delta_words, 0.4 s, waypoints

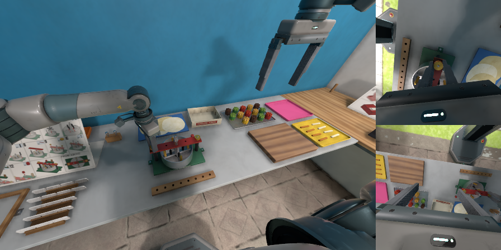R 302 177 407, 0 100 0, -96 0 -28, 128. L -166 473 374, 0 100 0, -67 0 74, 29. Base. Camera 595, 0 67 75, 100 0 0

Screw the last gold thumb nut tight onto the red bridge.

R right 0 L up 1 away 1 tipaway 0 open 11 B500500500
